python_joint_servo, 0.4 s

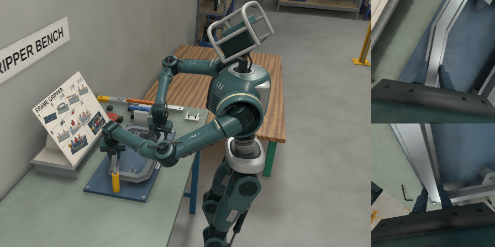R joints 85 23 -112 105 -100 89 6, 368 -134 66, -7 -36 -93, 98 -19 0, 28. L joints 61 16 -65 60 -107 75 -47, 577 51 66, 5 -36 -93, -99 -13 0, 28. Torso joints 486. Base. Camera 259 1423 1086, 0 -86 -51, -100 -2 5
right.servo_j([1.476, 0.401, -1.960, 1.833, -1.739, 1.561, 0.100])
right.gripper.move(0.028)
left.servo_j([1.069, 0.279, -1.126, 1.047, -1.862, 1.301, -0.814])
left.gripper.move(0.028)
torso.move(0.486)
base.move(0.000, 0.000, 0.000)

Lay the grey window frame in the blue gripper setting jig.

right.servo_j([1.474, 0.405, -1.958, 1.832, -1.739, 1.556, 0.093])
right.gripper.move(0.049)
left.servo_j([1.065, 0.279, -1.128, 1.048, -1.863, 1.294, -0.814])
left.gripper.move(0.049)
